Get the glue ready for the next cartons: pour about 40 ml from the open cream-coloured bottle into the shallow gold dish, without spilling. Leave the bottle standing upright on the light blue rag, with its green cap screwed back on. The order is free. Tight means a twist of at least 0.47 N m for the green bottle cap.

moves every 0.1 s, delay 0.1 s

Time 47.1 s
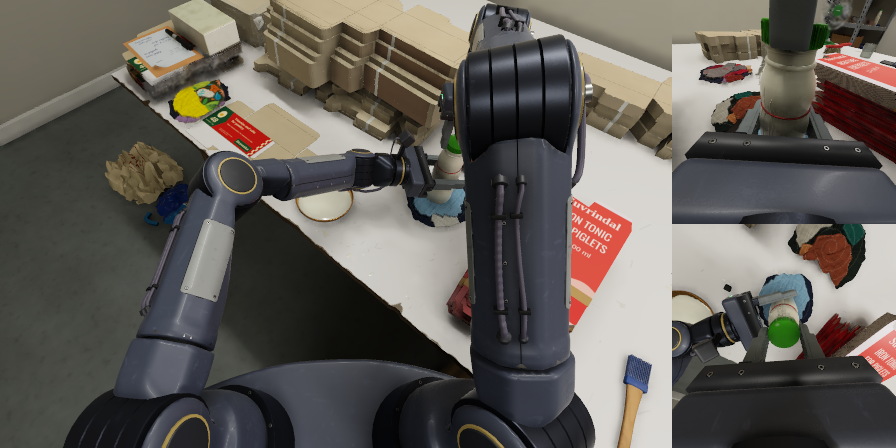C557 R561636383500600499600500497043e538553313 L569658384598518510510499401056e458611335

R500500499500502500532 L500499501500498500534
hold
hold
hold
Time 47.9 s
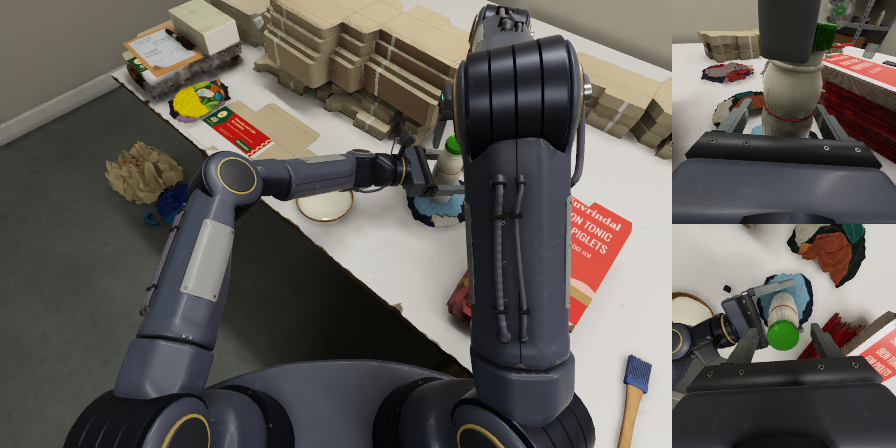C558 R562636383500600499600500495075e538553313 L570658384598518511512499401090e457611335

R499495499 L495498498
R499487499 L487496497
R500476499 L475492496
R500466499 L464489495
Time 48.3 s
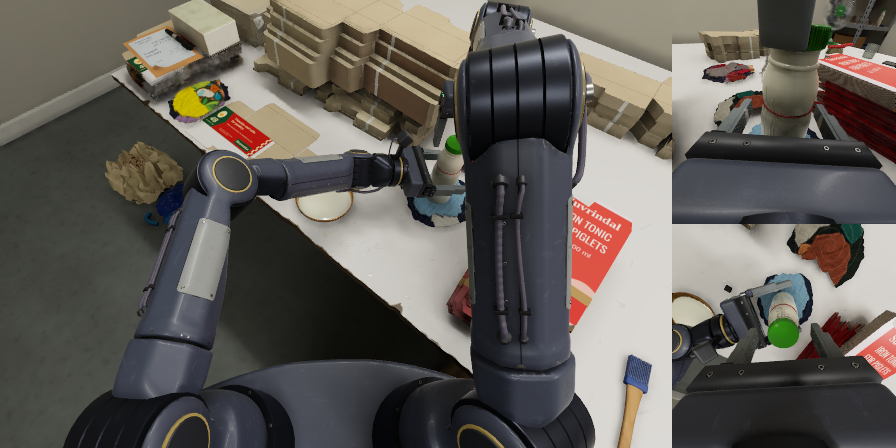C558 R561634383500600499600500495075e538553312 L567657384598518512512499401090e455610335

R505461498500496500500 L458484494
R515461496500490500500 L456477494
R523466495500487500500 L460471494
R523471495500486500500 L465468494
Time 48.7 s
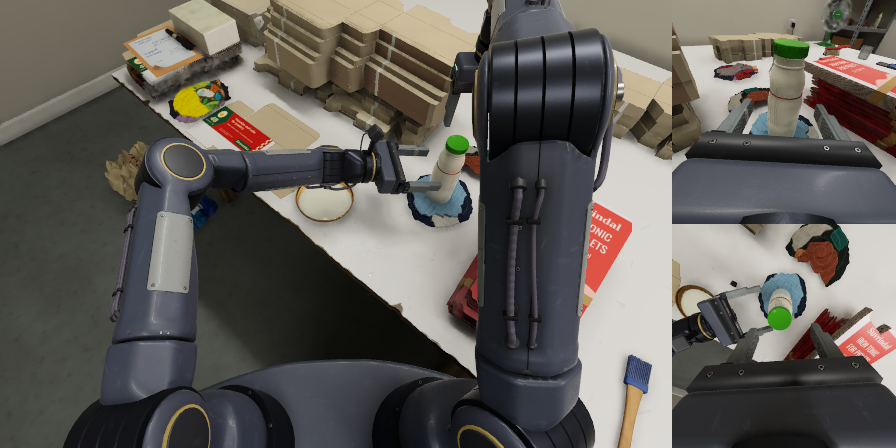C558 R566617383501600499600500504075e544548308 L549649382598518512512499401090e435599333

R521477495500487500500 L470470495
R514485496500491500500 L479478496
R510491497500495500500 L487486498
L495493499
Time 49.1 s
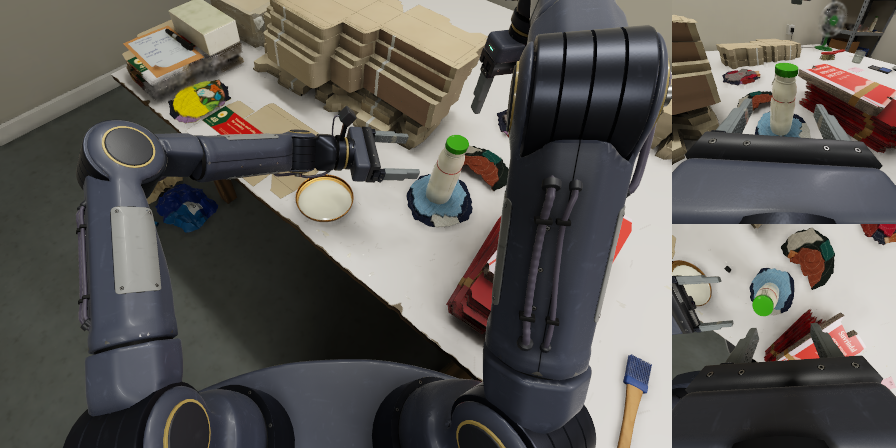C557 R573609382501600499598500519075e548547308 L539640381598518512512499401090e428591330

R500498499500499500500
R499499499 L500499499
hold
hold
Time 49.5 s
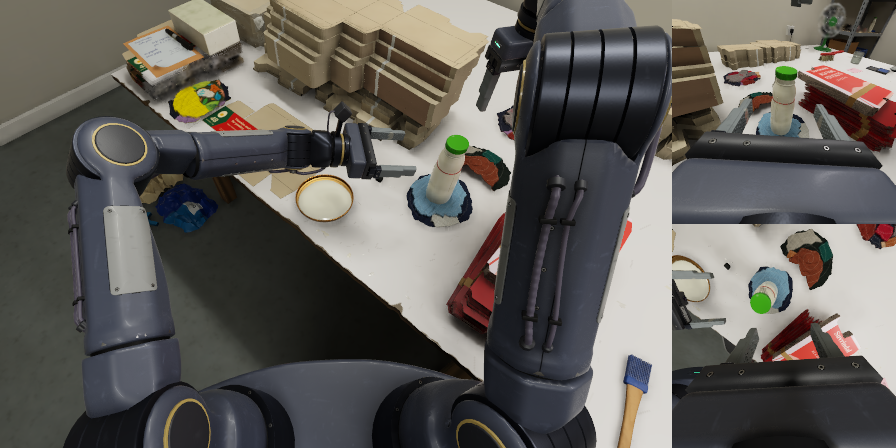C557 R574608381501600499598500521075e548547307 L537638380598518512512499401090e427590329

hold
hold
hold
hold
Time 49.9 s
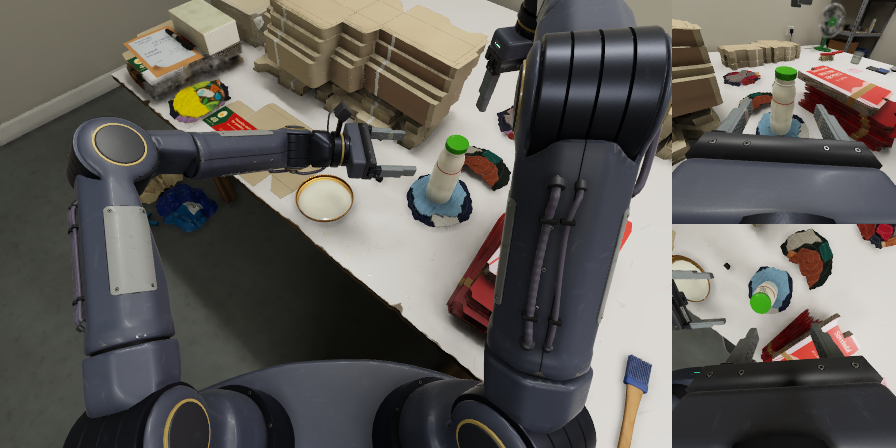C557 R574608381501600499598500521075e548547307 L537638380598518512512499401090e427590329

hold
hold
hold
hold
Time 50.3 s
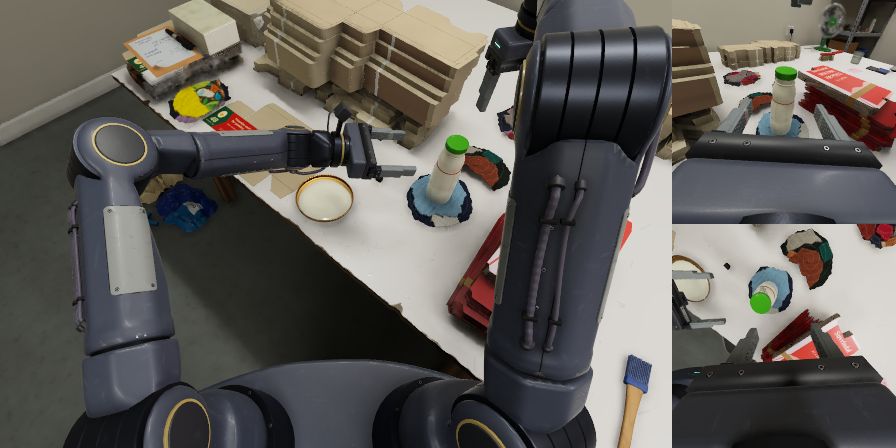C557 R574608381501600499598500521075e548547307 L537638380598518512512499401090e427590329

hold
hold
hold
hold
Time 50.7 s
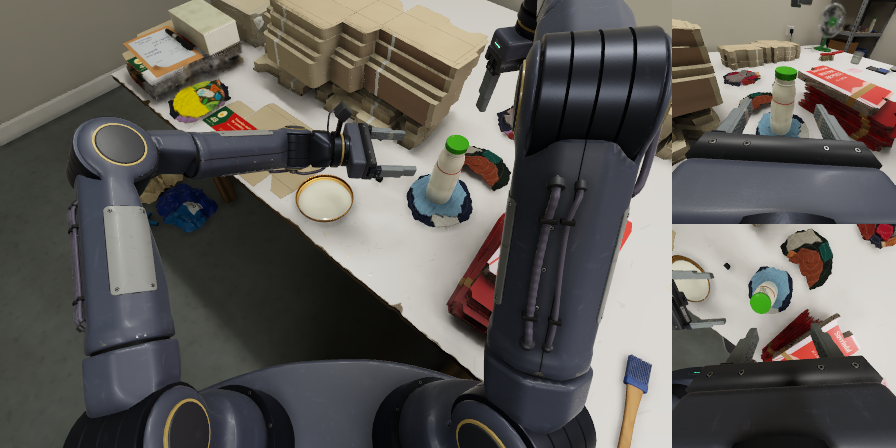C557 R574608381501600499598500521075e548547307 L537638380598518512512499401090e427590329

done
